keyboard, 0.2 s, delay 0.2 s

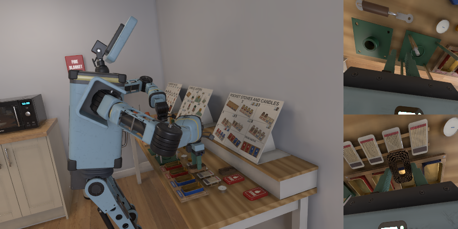R 71 504 1015, 0 100 -1, 32 -1 -95, 48. L -95 478 1364, -1 100 -1, 34 0 -94, 23. Base. Camera 1386, -2 23 97, 99 10 0

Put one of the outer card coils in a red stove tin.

R> a32 f4 w19 x6
